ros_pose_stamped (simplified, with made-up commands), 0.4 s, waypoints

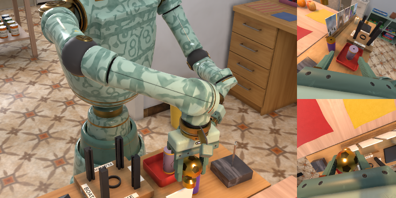R 625 -300 206, 0 0 -100, -42 -91 0, 54. L 477 -81 125, 3 -83 -56, -100 -4 0, 75. Base. Camera 986 -872 816, -56 64 -52, 75 66 1
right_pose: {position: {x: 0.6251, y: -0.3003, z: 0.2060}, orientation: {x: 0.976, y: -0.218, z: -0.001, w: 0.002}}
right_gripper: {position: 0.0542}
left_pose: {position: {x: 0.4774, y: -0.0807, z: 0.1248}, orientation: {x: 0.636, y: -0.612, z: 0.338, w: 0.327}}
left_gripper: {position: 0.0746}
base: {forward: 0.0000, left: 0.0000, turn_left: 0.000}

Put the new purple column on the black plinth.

right_pose: {position: {x: 0.6251, y: -0.3006, z: 0.2061}, orientation: {x: 0.976, y: -0.218, z: -0.001, w: 0.002}}
right_gripper: {position: 0.0440}
left_pose: {position: {x: 0.5316, y: -0.1151, z: 0.1047}, orientation: {x: 0.688, y: -0.544, z: 0.373, w: 0.301}}
base: {forward: 0.0000, left: 0.0001, turn_left: 0.000}
